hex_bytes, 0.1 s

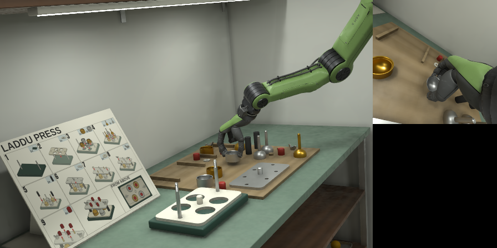R 108 471 1692, 0 100 0, -77 0 64, 42, tips 15 17 124, 24 74 126, 6 75 125, -10 40 60. Base. Camera 521, -2 21 98, 100 10 0

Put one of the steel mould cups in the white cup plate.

80B80F7067FF8018E3B5F8008008008008008008008008008008077ED800800800
